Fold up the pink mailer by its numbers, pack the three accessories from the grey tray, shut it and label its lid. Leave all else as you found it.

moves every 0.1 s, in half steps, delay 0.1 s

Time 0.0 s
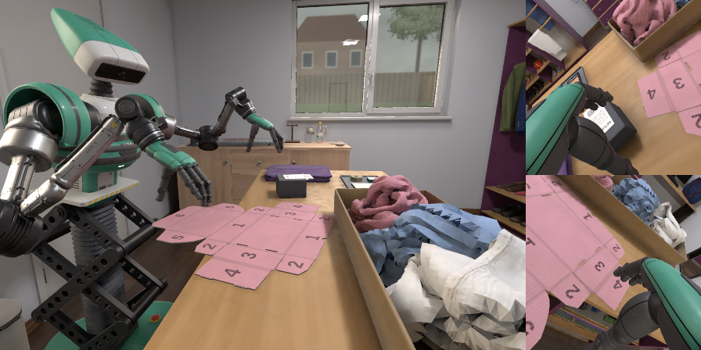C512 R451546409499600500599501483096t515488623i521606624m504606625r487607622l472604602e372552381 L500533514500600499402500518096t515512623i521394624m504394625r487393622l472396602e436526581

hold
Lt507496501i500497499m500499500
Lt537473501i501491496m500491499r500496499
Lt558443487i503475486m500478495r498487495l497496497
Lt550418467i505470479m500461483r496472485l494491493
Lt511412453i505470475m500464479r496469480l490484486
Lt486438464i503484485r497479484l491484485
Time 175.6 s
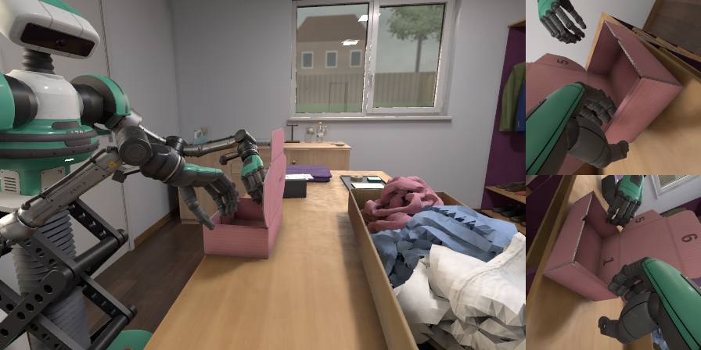C512 R471551390541591495546484587039t514521624i521575625m504575625r488574622l472577609e373552354 L496562465545587482522509597037t515478624i521425625m504428625r488427622l473412609e410534534

R449490393510554525500e464496475 L463454576510466530500l500503500
R450490396512552524500e465498480 L458464591510460534500l500504500
R450490396516552522500 L458468595508456538500l499501499
R450492396517552520500 L459470594505456539500l500503499
R452492401515550519500 L462472588502460535500l500505500
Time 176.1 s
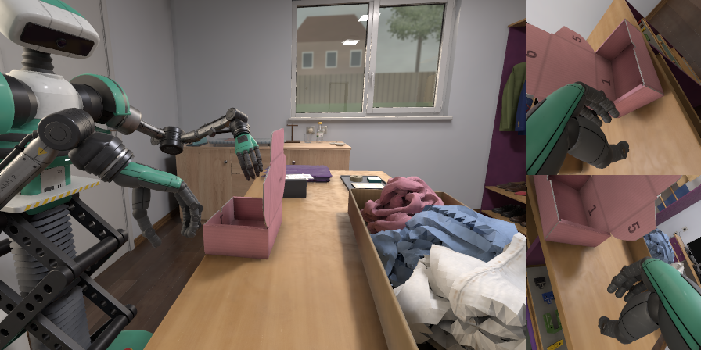C512 R456548361516598491585491553036t514521624i521572625m504573625r488573622l473575609e363551348 L486549486524597499489503599036t515478624i521427625m504428625r488427622l472416609e404524548

R464494421512538515500 L469478569502468528500l500506500
R475496447510526512500 L480486548501478521500l500505500
R487500473505514507500 L490494524501488512500l500504500
Ll500503500
L500500500
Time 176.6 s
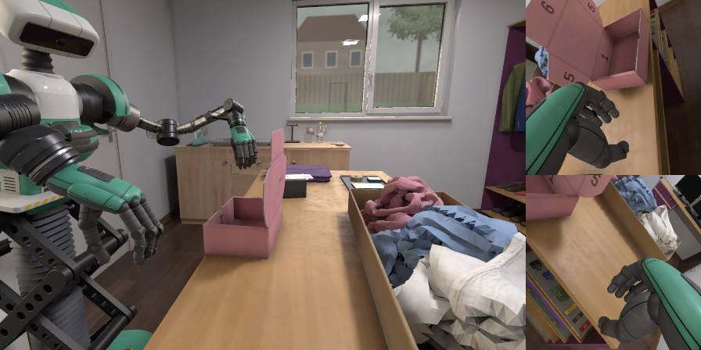C512 R447546344503600500597497524036t514521624i521572625m504573625r488573622l473575609e359550345 L478544502501600504464497593036t515478624i521427625m504428625r487427622l472423609e398518555

R501500498
hold
R500500500
L497500501
R498500499
L497498501
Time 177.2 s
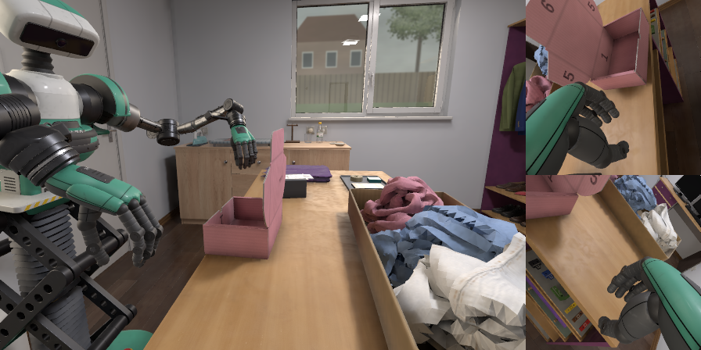C512 R447546344503600499597498523036t514521624i521572625m504573625r488573622l473575609e359550345 L478544502501600504464497593036t515478624i521427625m504428625r487427622l472425609e398518556

hold
hold
hold
B500502498
L500500500 B500507494
B501514487
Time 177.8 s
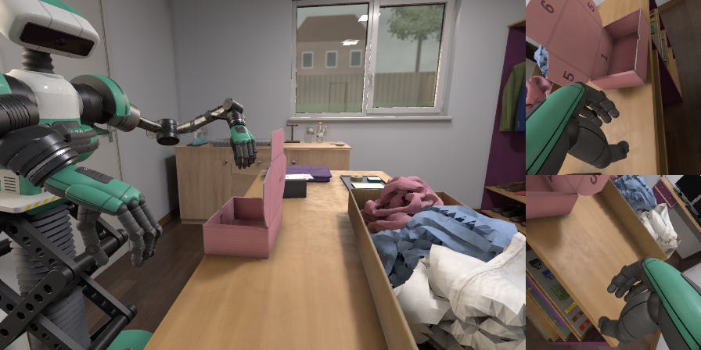C512 R447546343503600499597498523036t514521624i521572625m504573625r488573622l473575609e358550345 L478544502501600504464497593036t515478624i521427625m504428625r487427622l472425609e398517556

B501522480
B502529473
B502535467
B503541461
B504547456
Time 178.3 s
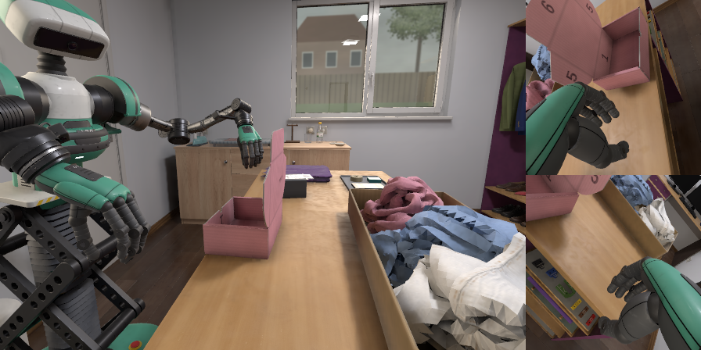C512 R441546348502600499599498515036t514521624i521572625m504573625r488573622l473575609e353550357 L485544503501600504472497596036t515478624i521427625m504428625r487427622l472425609e410517564

B505551451
B505555448
B505558445
B505560443
B505561442
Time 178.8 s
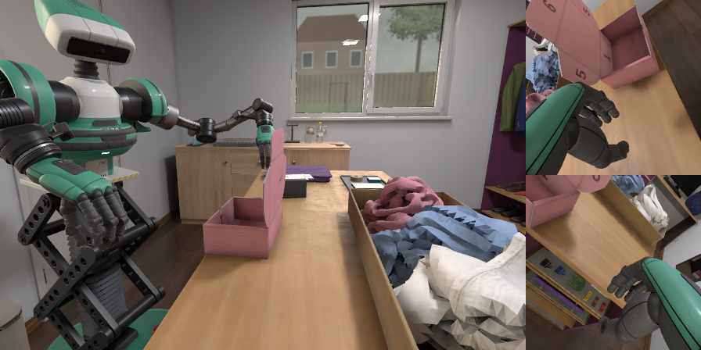C512 R428546359502600499600498496036t514521624i521572625m504573625r488573622l473575609e344550385 L501544504502600504490497599036t515478624i521427625m504428625r487427622l472425609e439518577

B506561442
B506560443
B505559445
B505557447
B505553450
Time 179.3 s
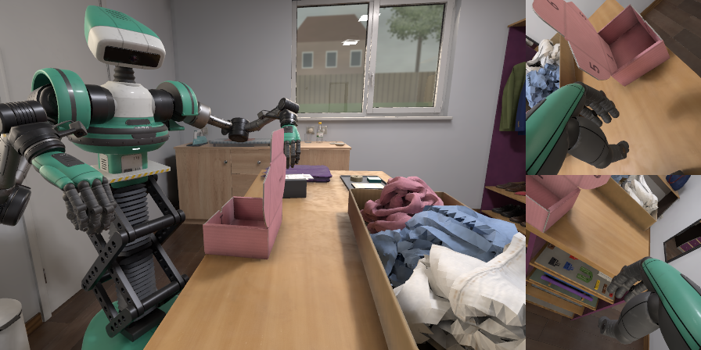C512 R417546375502600498597498475036t514521624i521572625m504573625r488573622l473575609e340550419 L520544501502600503512497599036t515478624i521427625m504428625r487427622l472425609e475518585

B504548454
R499502497 B503543458
B503538463
B502532470
B501525477
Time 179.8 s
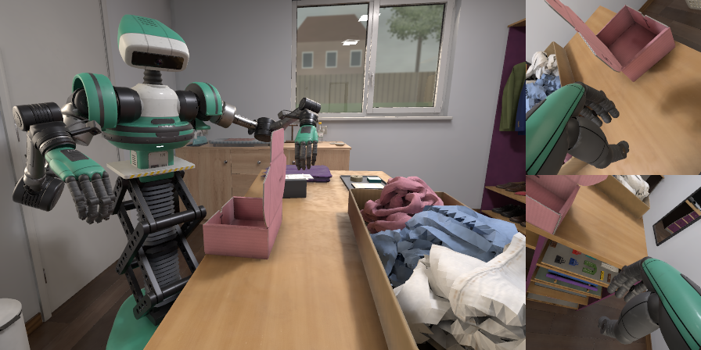C512 R411546389501600498591498459036t514521624i521572625m504573625r488573622l473575609e342550445 L533544495503600503529497596036t515478624i521427625m504428625r487427622l472425609e504518586

B501518483
B500511490
hold
hold
hold
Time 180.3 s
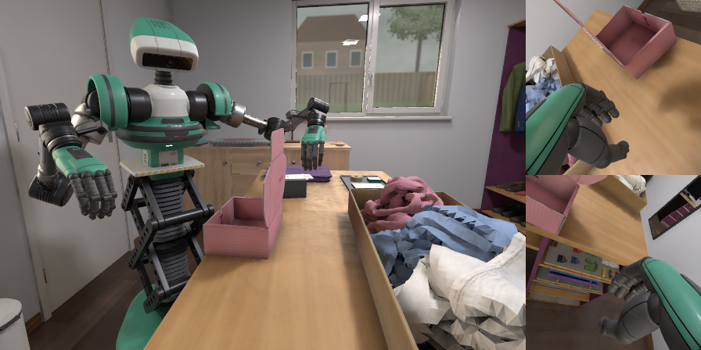C512 R410546394501600498589498454036t514521624i521572625m504573625r488573622l473575609e344550453 L538544493503600502534497594036t515478624i521427625m504428625r487427622l472425609e513518586

hold
hold
hold
hold
hold
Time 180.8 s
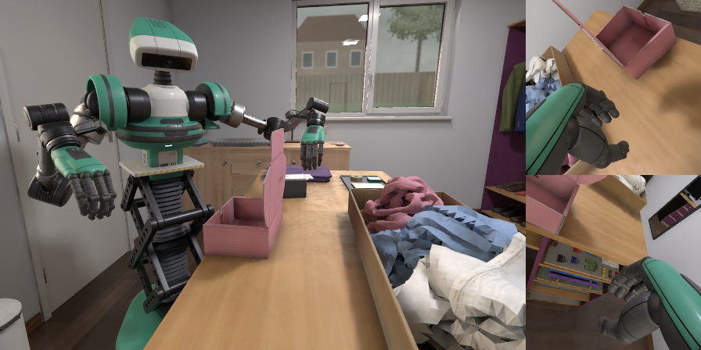C512 R410546394501600498589498454036t514521624i521572625m504573625r488573622l473575609e344550453 L538544493503600502534497594036t515478624i521427625m504428625r487427622l472425609e513518586

L516498513500490500500
L537496528500476500500
L563494548497460501500
L583494563497450501500
L595492569497444501500
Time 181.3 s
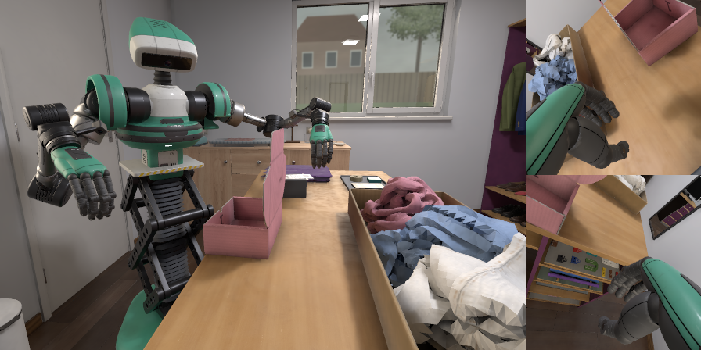C512 R410547394501600498589498454036t514521624i521572625m504573625r488573622l473575609e344550453 L545543499502600502517497598036t515478624i521427625m504427625r487427622l472425609e512514591

L597492570497442501500
L595494569497440501500
L591494569498442499500
L572500566498452499500
L550506560500460500500e491406531
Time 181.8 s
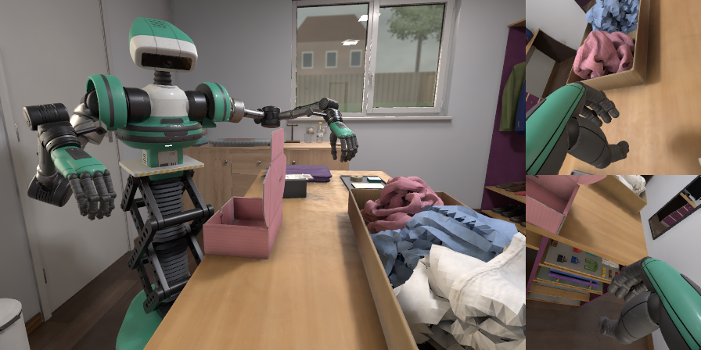C512 R410546394501600498589498454036t514521624i521572625m504573625r488573622l473575609e344550453 L571542518500600500464500593036t515478624i521427625m504427625r487427622l472425609e509504603

L538512553500464500500e490368520
L535516563500462500500e485372508
L530526578500458500500
L530530590501454498500
L529534598501452498500
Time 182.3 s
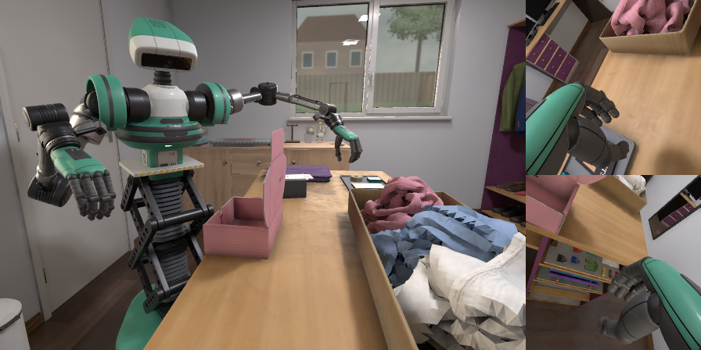C512 R410547394501600498589498454036t514521624i521572625m504573625r488573622l473575609e344550453 L583547538500600500429500570036t515478624i521427625m504427625r487427622l472425609e505476607

L529536600500452500500
L530536599500450500500
L529538598500450500500e502468479
L529536596501452498500
L526530581503460499500
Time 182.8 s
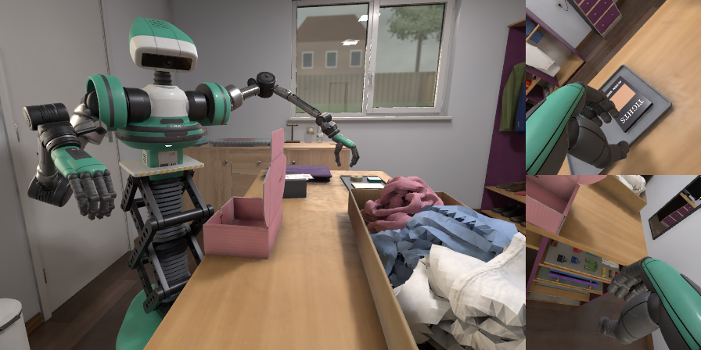C512 R410547394501600498589498454036t514521624i521572625m504573625r488573622l473575609e344551453 L591557566500600499405500531036t515478624i521427625m504427625r487427622l472425609e502466606

L519520559502470501500
L510512534500482500500
L504504513
hold
hold
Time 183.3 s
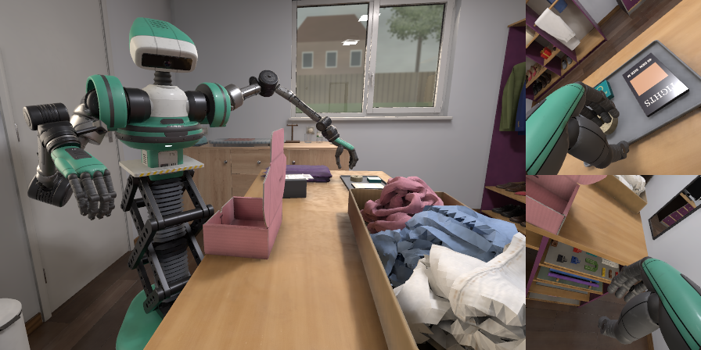C512 R410546394501600498589498454036t514521624i521572625m504573625r488573622l473575609e344551453 L595561577500600500401500512036t515478624i521427625m504427625r487427622l472425609e504464603

L498502499r500501500l500501500
L499514497t500496500i500505500m500505500r500505500l500505500
L498526495l500505500
L497542492502502501500t500499500i500502500m500501500
L499550493t500493499i500503500m500501500
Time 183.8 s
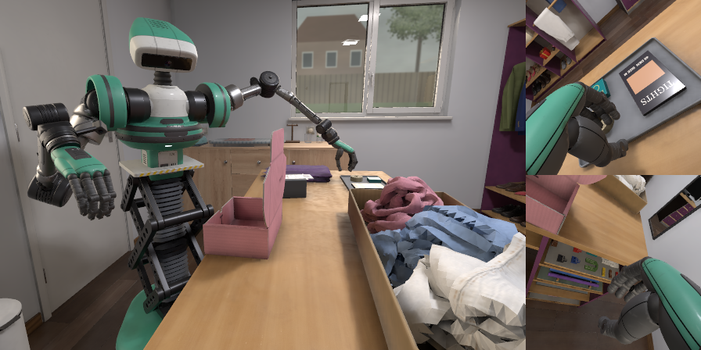C512 R410546394501600498589498454036t514521624i521572625m504573625r488573622l473575609e344551453 L594565576500600500401500512029t515475624i521432625m504432625r488432622l472429609e505466602

L500544496t500499500i500501500m500501500
L499536497t500496499i500503499
L501530498501500498500t501490498i500506499m500504499e510518494
L500526500t500501500i500499500m500501500e507514495
L500520500
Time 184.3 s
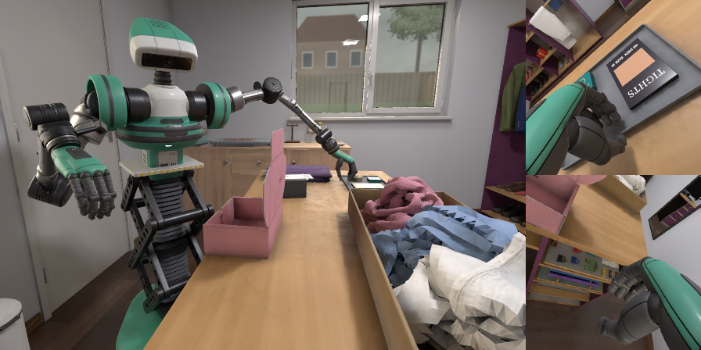C512 R410546394501600498589498454036t514521624i521572625m504573625r488573622l473575609e344550453 L594576575500600501401500513018t516468623i521436624m504434625r488432622l472430609e509473600

L500514500
L502506501
hold
Lm500499500
Li501498501
Lt500499500i501500501m500502500r500503500l500503500
Lt500497501i500503501m500504501r500505500l500505500
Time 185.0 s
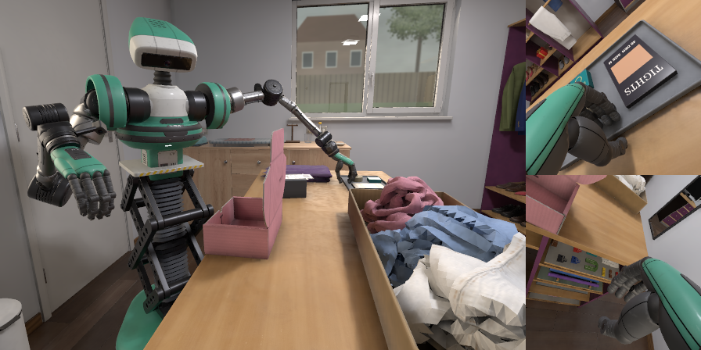C512 R410546394501600498589498454036t514521624i521572625m504573625r488573622l473575609e344550453 L594578575500600501401500513025t515473624i521434625m504433625r488432622l472430609e510475601

Li500504500m500504500r500505500l500505500
Lt500496500i500505500m500505500r500505500l500505500
Lt500495500i500506500m500506500r500505500l500505500
Lt500495500i500505500r500505500l500505500
Lt500495500i500506500m500505500r500505500l500505500
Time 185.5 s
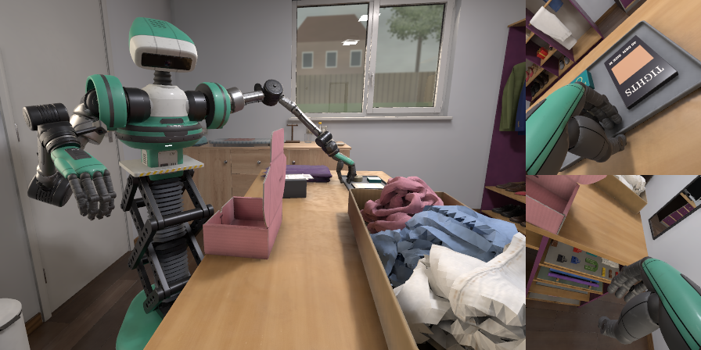C512 R410546394501600498589498454036t514521624i521572625m504573625r488573622l473575609e344550453 L595578575501600501401501513016t515469624i521438626m504439625r488439622l472437609e510475601

Lt500495500i500506500m500506500r500505500l500505500
Lt499500500i500506500m500506500r500505500l500505500
Li500507499m500505499r500505500l501505500
Lt501489496i499506497m500501498r500505500l501505500
Lt502479493i499509496m500502498
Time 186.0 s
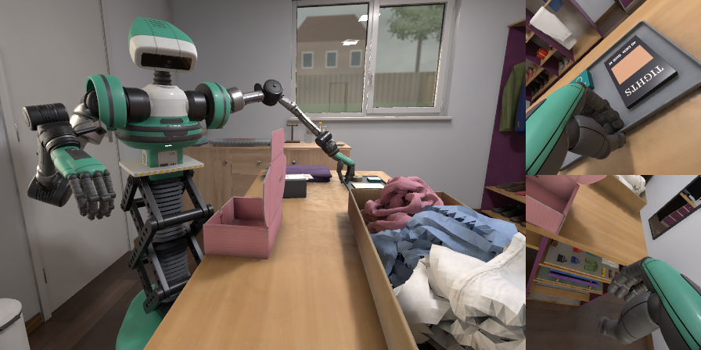C512 R410546394501600498589498454036t514521624i521572625m504573625r488573622l473575609e344550453 L595578575501600501401500513004t515466625i521447626m504448625r487448622l472445609e510475601

Lt503473489i499510495m500504497
Lt503475490r501505498
L500502500i499511495m501506497r501506497l500501500
hold
Lt502476490
L500502500l500501500
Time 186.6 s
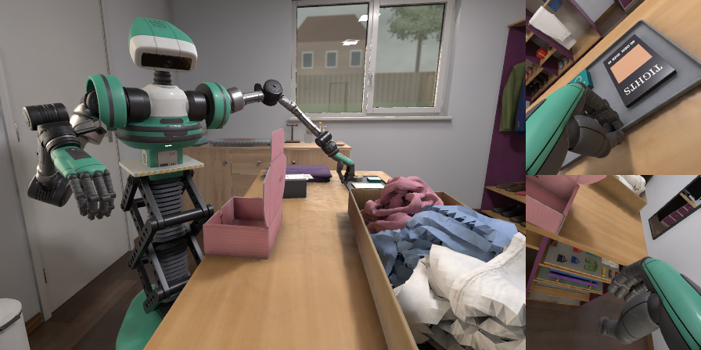C512 R410546394501600498589498454036t514521624i521572625m504573625r488573622l473575609e344550453 L594578575500600501401500513000t515462624i520449624m505448624r487449622l473449609e510475601

L501502494
L500502487
L498502477498496499500
L499502468
L500504464499496502500
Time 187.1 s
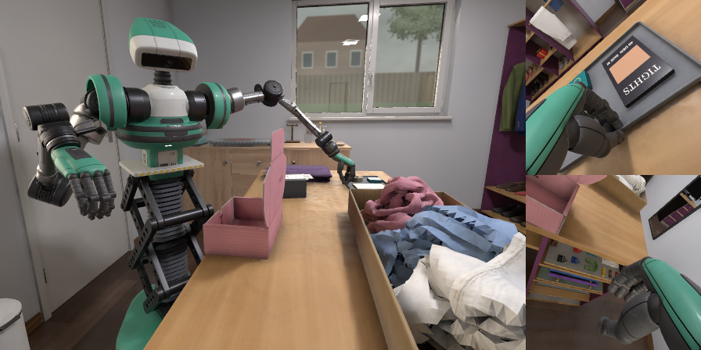C512 R410546394501600498589498454036t514521624i521572625m504573625r488573622l473575609e344550453 L594578572501600500401501512000t515462624i520448624m505448624r487449622l473450609e510476601

L499504462499496502500
L497504458499496502500
L497504453500494500500
L495504444500492500500
L491504435500492500500
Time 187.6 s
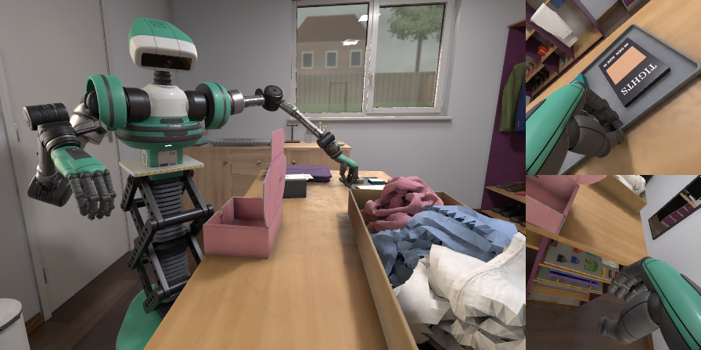C512 R410546394501600498589498454036t514521624i521572625m504573625r488573622l473575609e344550453 L594578560500600500400500507000t515462624i520448624m505449624r487450621l473450609e511481601

L487504428500492500500
L484504426499490502500
L477506426499490502500
L474506428500490500500
L468506432500490500500
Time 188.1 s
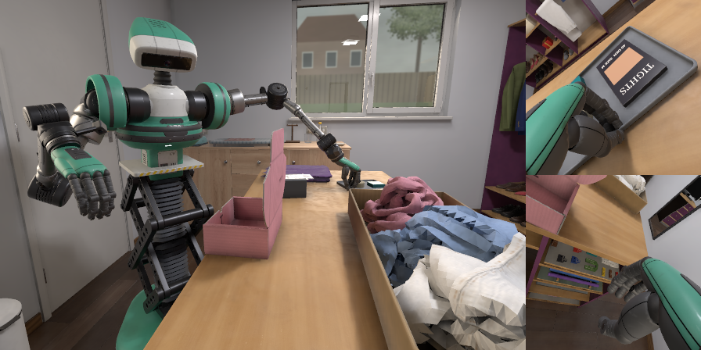C512 R410546394501600498589498454036t514521624i521572625m504573625r488573622l473575609e344550453 L590578542500600500400500498000t516461624i520447625m505449624r487451621l473450609e515480591

L463506436499488502500
L454506441501488503500
L448506444501488503500
L443506453500486500500
L439506462502486501500
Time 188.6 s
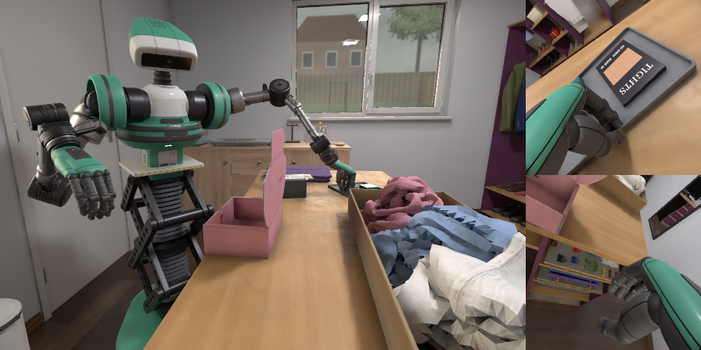C512 R410546394501600498589498454036t514521624i521572625m504573625r488573622l473575609e344550453 L580578526501600499401501487000t516461624i520447625m505449624r487451621l473450609e518477580

L441506474501488503500
L446506483501490503500
L454506490501492503500t500478490m499505498
L461506493501494503500
L471506496
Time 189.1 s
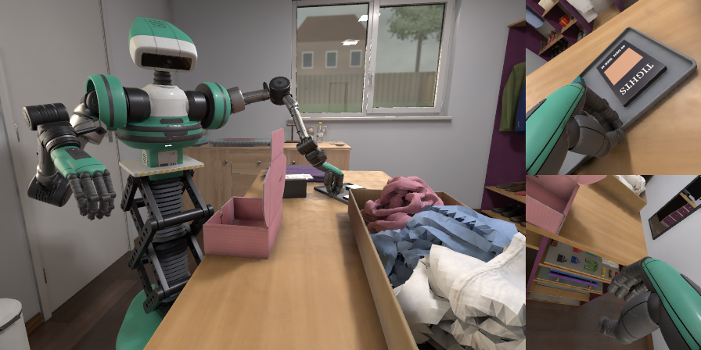C512 R410546394501600498589498454036t514521624i521572625m504573625r488573622l473575609e344550453 L566578520501600499403501477000t516461624i520447625m504448624r487451621l473450609e519475576

L479506498501498503500
L487506500
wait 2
L500500500500500500500
hold
Li500514494m501504498
hold
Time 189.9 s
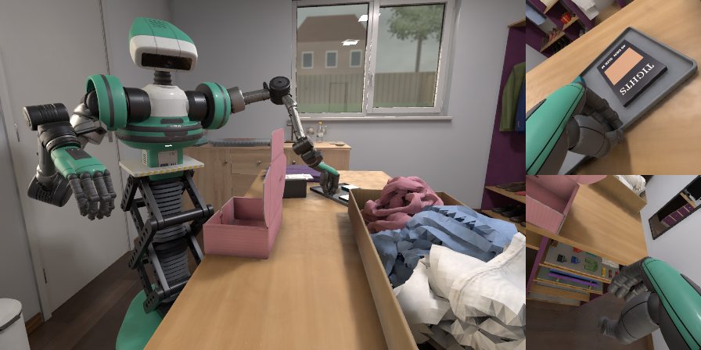C512 R410546394501600498589498454036t514521624i521572625m504573625r488573622l473575609e344550453 L563578520501600499403500475000t515461624i520447625m504448624r487451621l473450609e518475576

Lt499481492i500512495r501503499
Lt500492497i500505498m500502499r500501499
Lt500501500i499500500m499500500r500499500
Lt500501500i499499500m499499500l500499500
Lt500501500i500498500m500498500r500498500l500497500
Lt500501500i500497500m500497500r500497500l500496500
Lt500504500i500495500m500495500r500495500l500495500
Lt500510500i500487500m500488500r500484501l500489500
Li501485500m500488501r500486500l500485500
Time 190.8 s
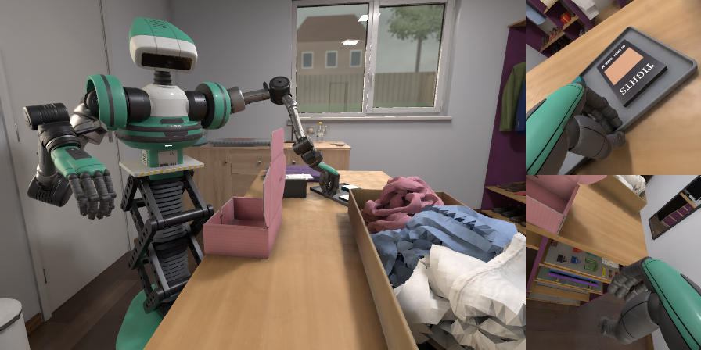C512 R410546394501600498589498454036t514521624i521572625m504573625r488573622l473575609e344550453 L563578520500600499403500475008t515466624i520443625m503444624r487446621l473445609e518475576

Li502486500m501491501r500489500l499488500
Li502491500l500493500
Li501499500
Li500504501m500498501
hold
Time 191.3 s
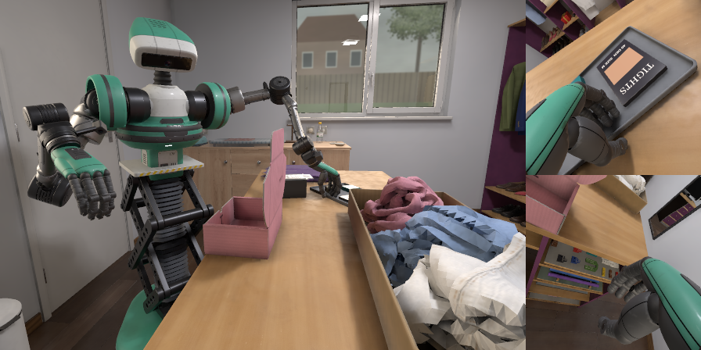C512 R410546394501600498589498454036t514521624i521572625m504573625r488573622l473575609e344550453 L563578520500600499403500475028t515474624i522428625m504434625r487432621l473431609e518475576

Lm500497500
L497496501i499503500m500498500
L497488501
L497464501i500501500m500501500
L497440501
